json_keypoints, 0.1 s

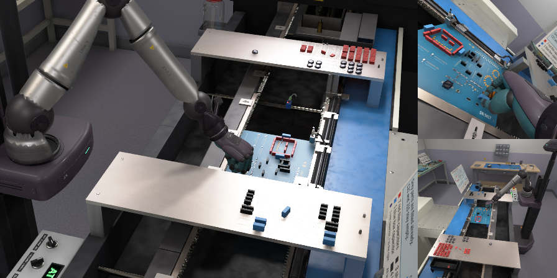R 544 233 168, 2 0 -100, 100 0 2, 0, tips 15 36 124, 16 56 126, 6 44 66, -10 42 59, -22 40 53. Base. Camera 826 -1076 1196, -22 79 -57, 96 28 1
{"arm": {"points": [541.5, 232.9, 288.0, 534.2, 232.9, 167.8, 554.2, 232.9, 168.2], "thumb": [15.1, 35.9, 124.4], "index": [15.9, 56.4, 125.9], "middle": [6.5, 44.1, 66.1], "ring": [-9.6, 41.7, 58.6], "little": [-21.8, 40.2, 53.2]}, "base": [0.0, 0.0, 0.000]}

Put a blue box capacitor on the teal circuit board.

{"arm": {"points": [542.6, 231.9, 287.2, 535.4, 231.9, 167.0, 555.4, 231.9, 167.5], "thumb": [16.1, 42.9, 122.1], "index": [17.0, 49.2, 123.5], "middle": [6.4, 43.9, 66.7], "ring": [-9.8, 41.0, 59.2], "little": [-21.6, 40.2, 53.1]}}
